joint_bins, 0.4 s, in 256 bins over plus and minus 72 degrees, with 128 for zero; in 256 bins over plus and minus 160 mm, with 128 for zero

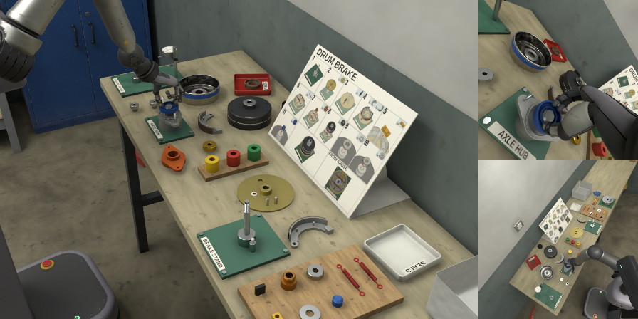R joints 137 -6 2 122 17 22 -2, 481 -140 91, 0 0 -100, 99 -17 0, 30, tips 13 18 104, 20 61 105, 5 61 104, -8 34 56. Torso joints 835. Base. Camera -152 -1407 898, 47 66 -59, 82 -58 0

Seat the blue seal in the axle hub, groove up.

121 129 128 125 127 132 128 126 128 126 128 129 129 129 128 129 129 128 128 128 128 128 128 128
